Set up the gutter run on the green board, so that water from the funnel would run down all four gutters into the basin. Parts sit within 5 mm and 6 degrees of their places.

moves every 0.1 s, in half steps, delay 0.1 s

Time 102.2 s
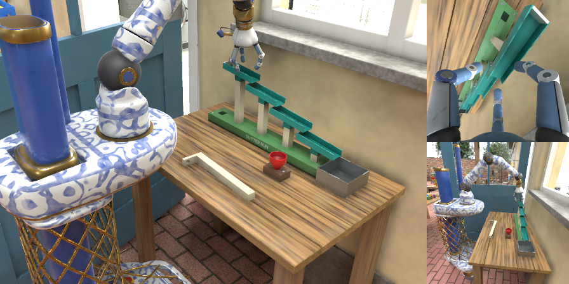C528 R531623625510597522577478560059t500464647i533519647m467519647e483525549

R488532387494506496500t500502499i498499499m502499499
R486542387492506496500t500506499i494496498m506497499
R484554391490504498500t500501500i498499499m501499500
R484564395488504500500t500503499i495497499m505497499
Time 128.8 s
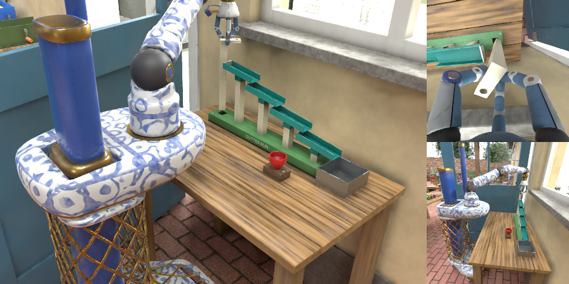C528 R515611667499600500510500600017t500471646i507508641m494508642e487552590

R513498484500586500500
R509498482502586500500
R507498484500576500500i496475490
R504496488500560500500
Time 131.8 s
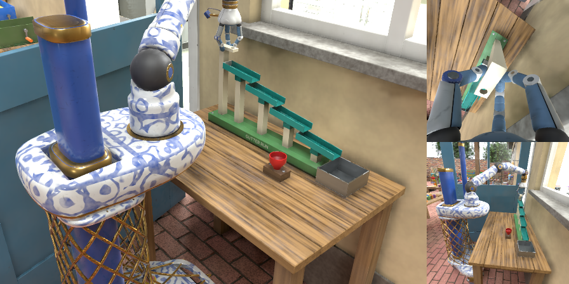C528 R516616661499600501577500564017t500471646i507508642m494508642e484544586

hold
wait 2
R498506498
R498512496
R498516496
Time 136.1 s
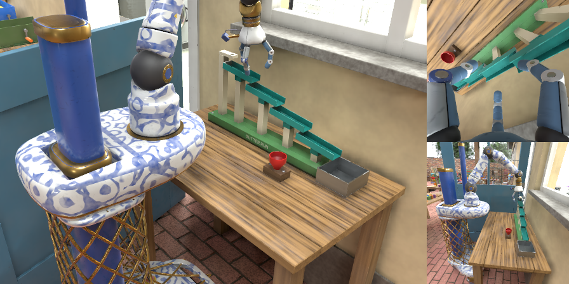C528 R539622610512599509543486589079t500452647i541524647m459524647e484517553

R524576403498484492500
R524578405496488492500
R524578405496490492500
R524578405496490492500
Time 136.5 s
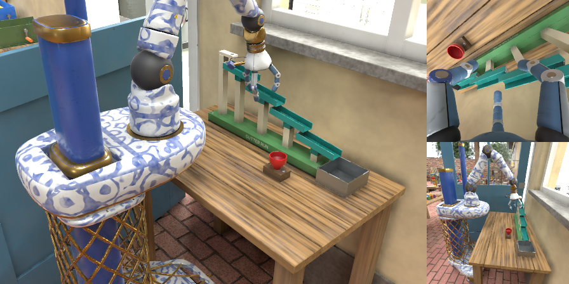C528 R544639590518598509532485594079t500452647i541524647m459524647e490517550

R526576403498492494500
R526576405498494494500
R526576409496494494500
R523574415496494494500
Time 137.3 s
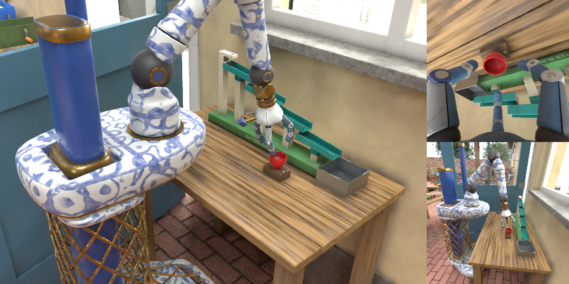C528 R554668557524597508521486597079t500452647i541524647m459524647e515530543

R500500498
hold
hold
hold
hold
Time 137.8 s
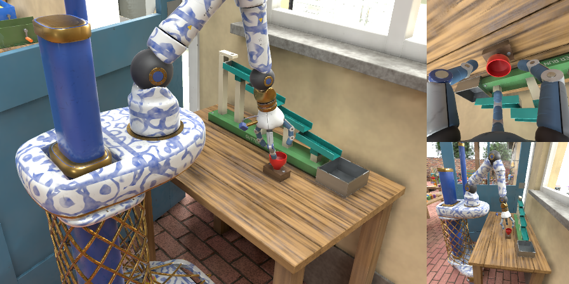C528 R554668557525597508521486597079t500452647i541524647m459524647e515530543

R506518504
R512536506498498500500
R514542507
R512538504
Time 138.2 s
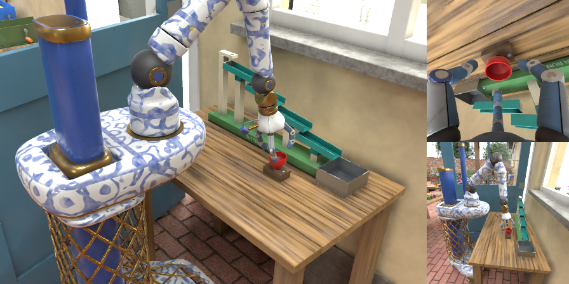C528 R556674558524597507520487597079t500452647i541524647m459524647e519535546

R510534502
R508530502
R506518502
hold
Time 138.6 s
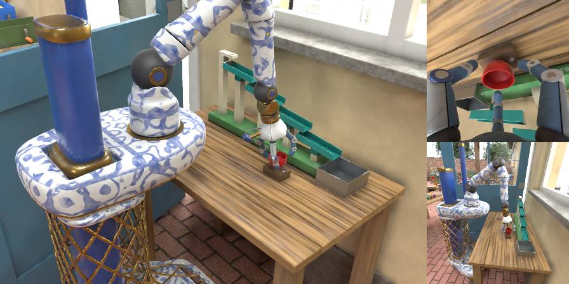C528 R558680558525597508520487597079t500452647i541524647m459524647e523540548

hold
Rt500503500i498499500m502499500
Rt500509500i493496500m507496500
Rt500512500i490494500m510494500
Rt500512500i489494500m510494500
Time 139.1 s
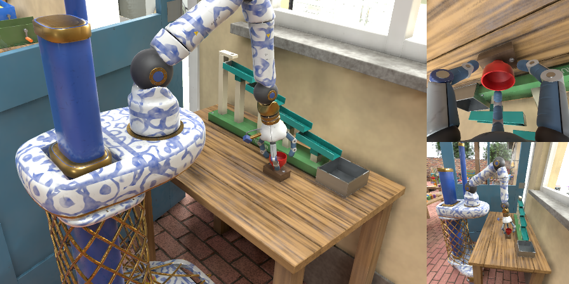C528 R558680558525597508520487597070t500458647i538522647m463521647e523540548

Rt500502499i497498499m503498499
Rt500506498i493496498m507496498
R500498500i493496498m507496498
R500486500
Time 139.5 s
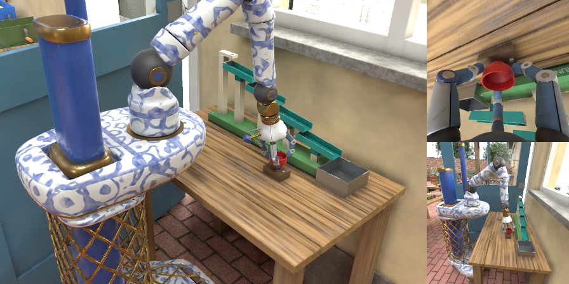C528 R558680558525597508520487597055t500465646i531518646m469518646e523540548

R500472500
R500460500
R500456500
R500456500
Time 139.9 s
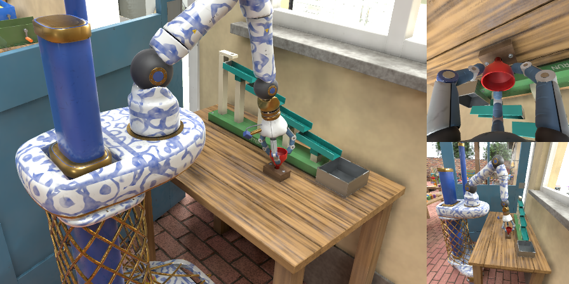C528 R558675558525597508520487597054t500465646i531518646m469517646e520536547

R500462500
R500476500
hold
hold
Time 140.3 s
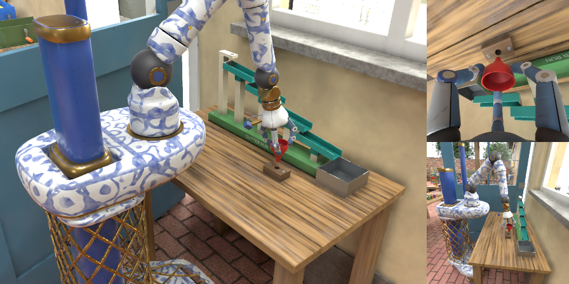C528 R558667558525597508520487597054t500465646i531518646m469517646e515530544

hold
hold
R495480516
R489456534
R482432553502500502500
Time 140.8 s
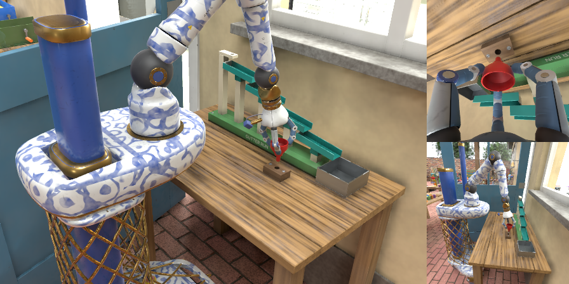C528 R557665560525597508520487597054t500465646i531518646m469517646e511527545

R481416567
R481408575504498504500
R479408579
R481408579504498504500
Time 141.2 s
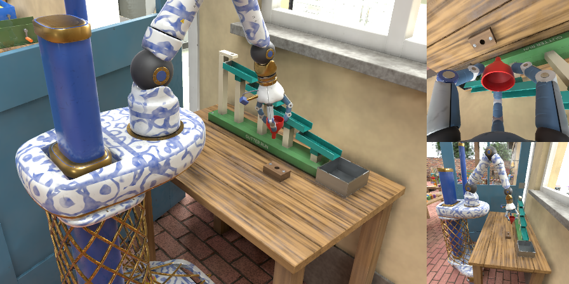C528 R553647574523597510520486597054t500465646i531518646m469517646e496518545

R481408581504498504500
R481410579504498506500
R479410581
R477414585502500504500
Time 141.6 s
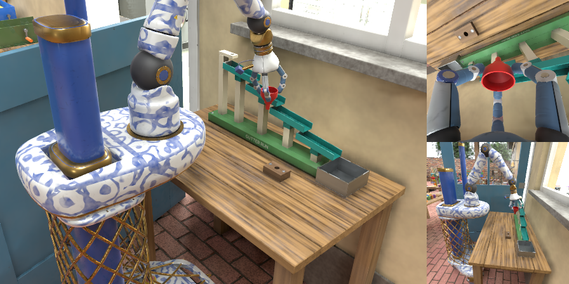C528 R549628591520597512519484597054t500465646i531518646m469517646e487514544

R473420589
R466430593500500502500
R460440599498500500500
R454452602
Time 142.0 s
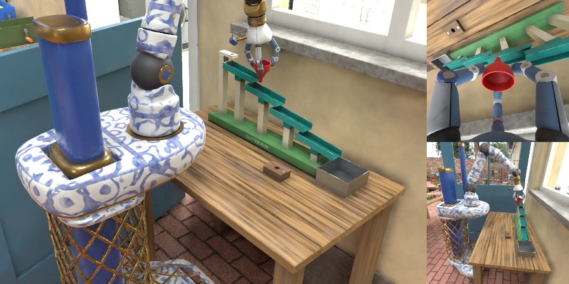C528 R542612610518598512520484597054t500465646i531518646m469517646e483514548

R452458606498502498500
R450466604498502498500e486524559
R448472604496500496500e486528563
R446478602498500496500e488532564
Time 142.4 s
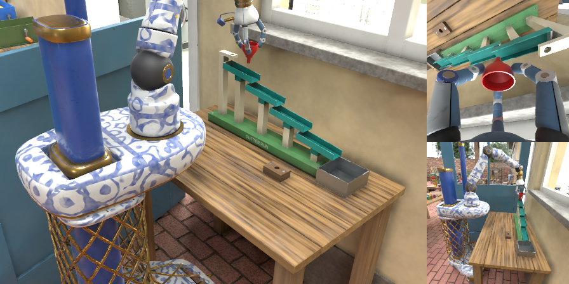C528 R531604632519598510521486597054t500465646i531518646m469517646e480519560

R450484594498500496500
R459494574
R472502553500500498500
R485504527
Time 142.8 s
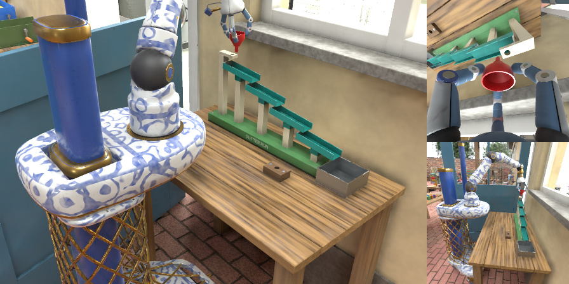C528 R522601650521597508520488597054t500465646i531518646m469517646e479526571

R496502510
hold
hold
hold
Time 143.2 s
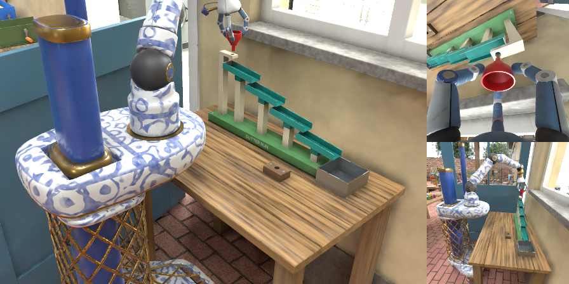C528 R520602652522597508520488597054t500465646i531518646m469517646e479526572

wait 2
R496504498
R492510496502500500500
R494514498
R498514498
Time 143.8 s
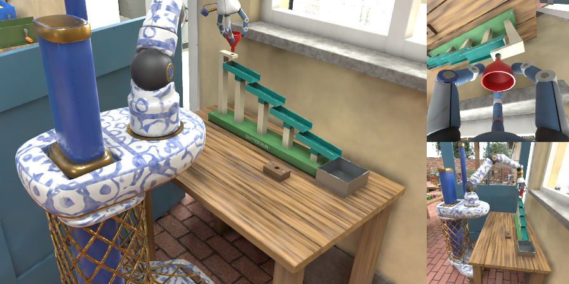C528 R519603652522597509520487597054t500465646i531518646m469517646e478526571

R500514500
R500514498
hold
R500502500
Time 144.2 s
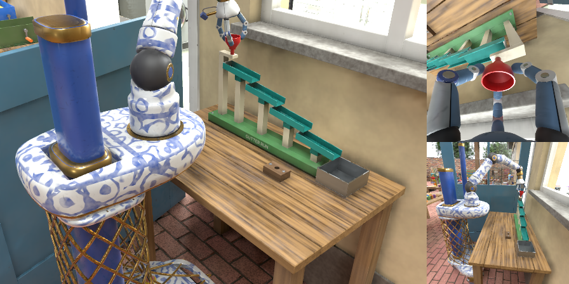C528 R519606651522597509520487597054t500465646i531518646m469517646e478526571

hold
hold
hold
R500508500i493497499m507498499
R500518500
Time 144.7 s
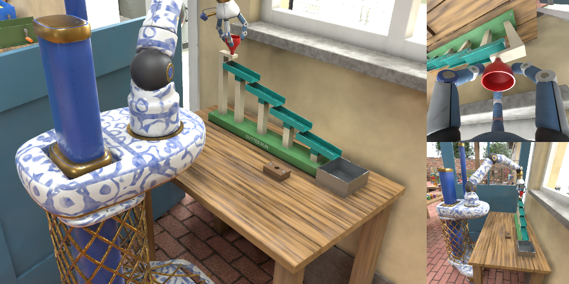C528 R519607652522597509520487597054t500465646i531518646m470518646e478526571

R500522500
R500518498t500503500i494497499m505498499
R500510498t500501500i498499500m501499500
Rt500499500i501500500m499500500
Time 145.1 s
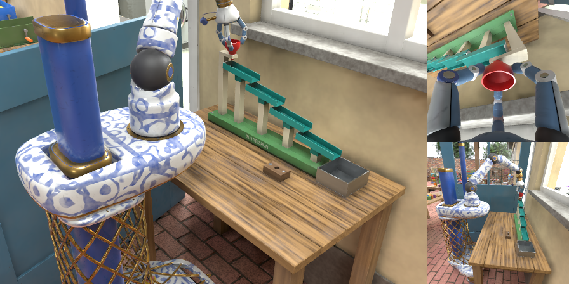C528 R519611651522597509520487597055t500465646i532518647m470518646e479527572

R500500500t500499500i501501500
Rt500498500i502501500m498501500
Rt500497500m498501500
Rt500494500i504503500m495503500
Rt500493500i505503500m494503500
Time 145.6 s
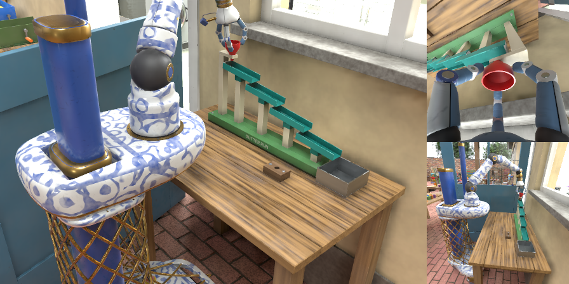C528 R519611652522597509520487597060t500462646i534519647m467519647e479527572

Rm495503500
Rt500497500
Rm498501500
hold
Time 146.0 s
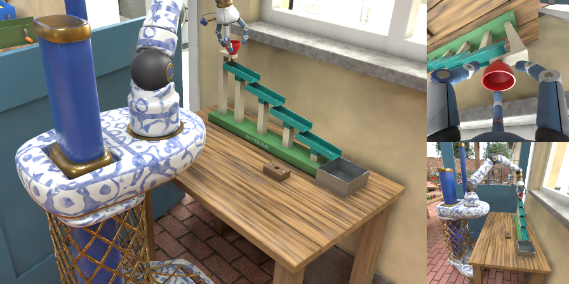C528 R519611652522597509520487597073t500456646i538522647m461523646e479527572

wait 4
R500480498
R498460498
R494448494500502500500
R486448487
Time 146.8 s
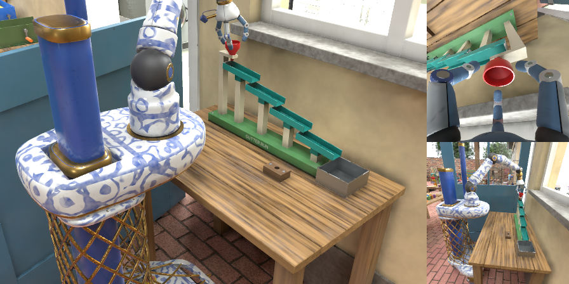C528 R519605651522597509520487597073t500456646i538522647m461523646e478525570

R465458471500504498500
R442474452502506494500
R422486437502506494500
R415494427500504498500
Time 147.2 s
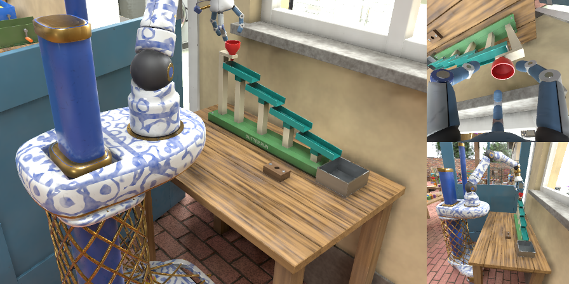C528 R510598644525596509523485596073t500456646i538522647m461523646e471517560

R411502423498498504500
R413504423496494506500
R424504435496494506500
R442502452
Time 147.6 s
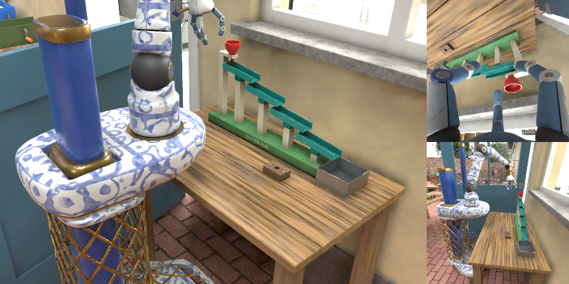C528 R492598628523597509521486597073t500456646i538522647m461523646e465510545

R469500475
R488500490
hold
hold
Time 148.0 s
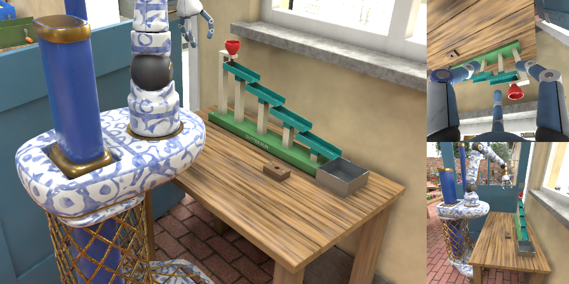C528 R486598624522597509521486597073t500456646i538522647m461523646e464510541

hold
hold
hold
hold
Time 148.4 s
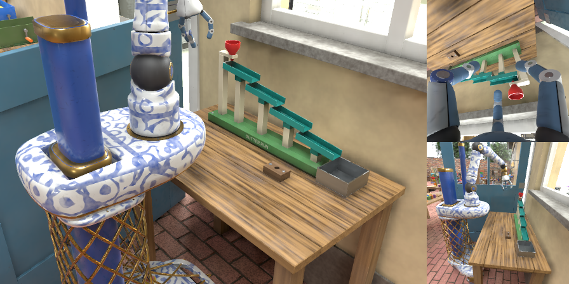C528 R486598624522597508521487597073t500456646i538522647m461523646e464510542

hold
hold
hold
hold
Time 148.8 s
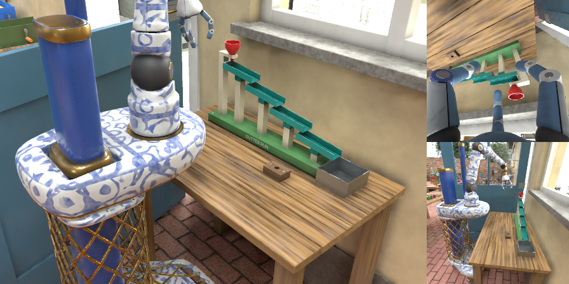C528 R486598624522597508521487597073t500456646i538522647m461523646e464510542

done
